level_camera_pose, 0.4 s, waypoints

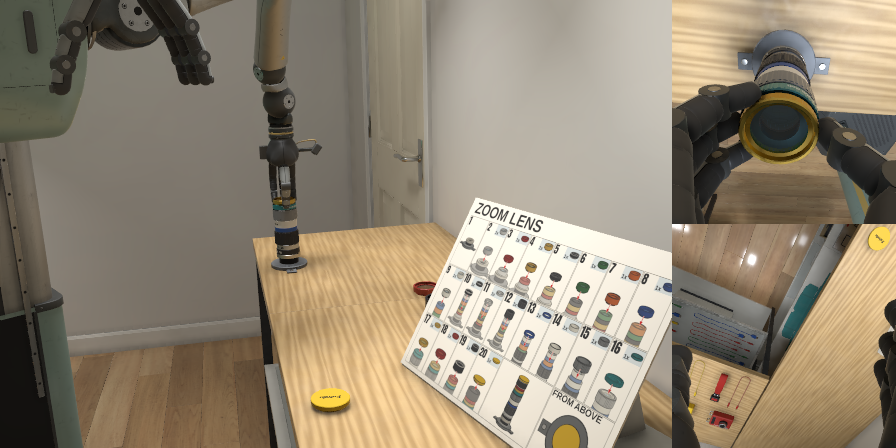R -216 15 752, 0 100 0, 77 0 64, 126, tips 0 -75 145, 23 74 147, 0 74 147, -23 74 147. L -139 343 1651, -1 100 1, 15 1 -99, 47, tips 0 30 144, 23 -24 145, 0 -35 147, -23 -27 146. Base. Camera 1363, -1 24 97, 100 5 0
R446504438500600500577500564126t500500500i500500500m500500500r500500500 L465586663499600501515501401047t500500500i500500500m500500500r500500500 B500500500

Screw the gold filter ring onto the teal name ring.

L465586663499600500515500401032t500480494i500505499m500516497r500510498
